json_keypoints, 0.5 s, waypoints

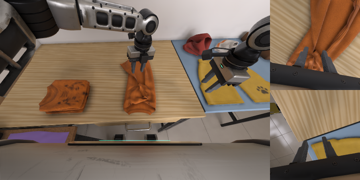R 328 -306 918, 0 0 -100, 100 -8 0, 40. L 445 -13 890, -5 12 -99, 32 -94 -14, 38. Base. Head 0 58. Camera 109 0 1231, 53 0 -85, 0 -100 0
{"right": {"points": [328.1, -306.0, 1037.8, 298.1, -304.0, 917.8, 358.0, -308.8, 917.8]}, "left": {"points": [451.6, -28.1, 1008.5, 454.4, -40.2, 885.7, 435.8, 13.9, 893.5]}, "base": [0.0, 0.0, 0.000], "head": [0.000, 1.013]}

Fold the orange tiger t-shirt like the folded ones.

{"right": {"points": [328.1, -306.1, 1037.8, 298.1, -304.1, 917.9, 357.9, -308.9, 917.8]}, "left": {"points": [511.1, 24.8, 1011.2, 520.0, 6.5, 889.5, 495.8, 58.8, 893.5]}, "base": [0.2, 0.0, 0.000], "head": [0.000, 1.014]}
